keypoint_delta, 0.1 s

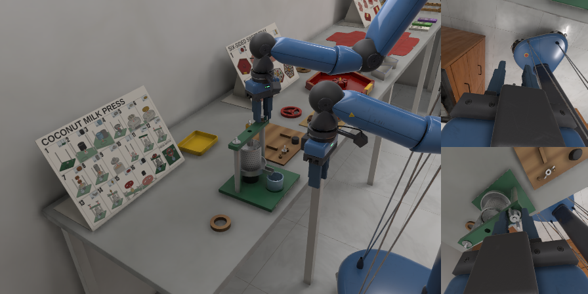R 99 576 1080, 0 100 0, 86 0 51, 28. L 213 606 788, 0 100 0, 57 0 82, 34. Base. Camera 788, -3 54 84, 100 6 0

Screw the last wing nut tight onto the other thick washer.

R500496500 B500500500
